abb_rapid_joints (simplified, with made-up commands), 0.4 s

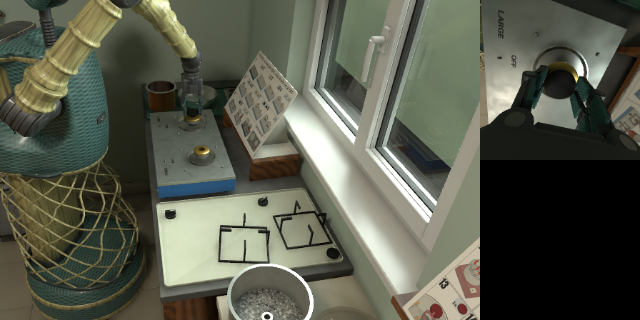R joints 143 -11 56 111 -36 -44 145, 471 258 161, 0 1 -100, 90 43 1, 53. Torso joints 554. Base. Camera 982 -1243 1006, -16 81 -57, 97 23 5
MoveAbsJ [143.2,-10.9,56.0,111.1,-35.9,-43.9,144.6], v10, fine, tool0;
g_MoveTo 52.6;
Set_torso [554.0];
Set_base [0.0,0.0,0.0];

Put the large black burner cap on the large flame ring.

MoveAbsJ [142.8,-11.6,55.3,111.2,-36.1,-42.8,144.6], v30, fine, tool0;
g_MoveTo 46.5;
